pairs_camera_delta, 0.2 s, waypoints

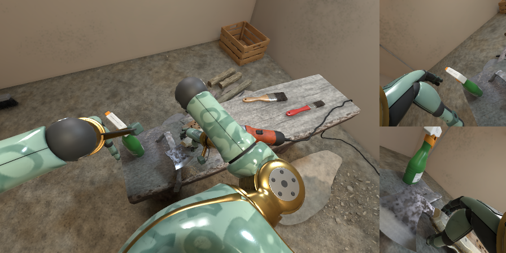R -9 68 665, -27 50 82, -61 -75 26, 54, tips 13 5 105, 18 71 105, 3 71 105. L -202 37 406, 0 52 85, 61 68 -41, 81, tips 13 10 103, 18 -89 104, 3 -90 105. Camera 650, 0 -52 -85

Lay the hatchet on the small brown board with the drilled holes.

R: position x=+10 y=-5 z=+6 rotation rx=+0.4 ry=-1.8 rz=-0.1 grip=-10 thumb thumb_x=+0 thumb_y=+4 thumb_z=+0 index index_x=+0 index_y=-2 index_z=+0 middle middle_x=+0 middle_y=-1 middle_z=+0 | L: rotation rx=+0.1 ry=+0.0 rz=+0.0
